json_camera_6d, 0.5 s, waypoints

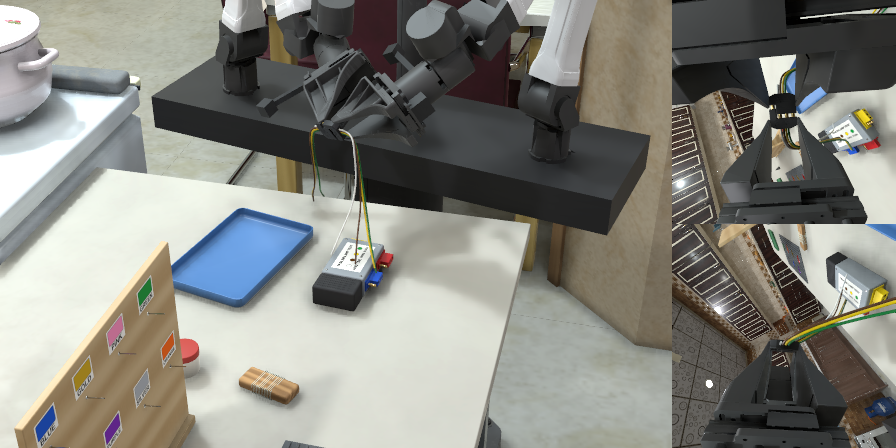R -13 -147 1574, 16 61 -78, 53 61 59, 32. L 13 -145 1550, -79 61 6, 51 61 60, 32. Camera 889, -2 -85 -53
{"right": {"position": [-0.013, -0.147, 1.574], "rotation": [-0.829, 0.511, 0.226, 0.534, 0.607, 0.588], "gripper": 0.032}, "left": {"position": [0.013, -0.145, 1.550], "rotation": [-0.327, -0.506, 0.798, 0.515, 0.613, 0.599], "gripper": 0.032}}

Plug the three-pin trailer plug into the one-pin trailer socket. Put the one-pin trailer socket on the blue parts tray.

{"right": {"position": [-0.011, -0.145, 1.576], "rotation": [-0.848, 0.490, 0.205, 0.501, 0.611, 0.613], "gripper": 0.022}, "left": {"position": [0.014, -0.143, 1.552], "rotation": [-0.314, -0.490, 0.813, 0.531, 0.620, 0.578], "gripper": 0.022}}
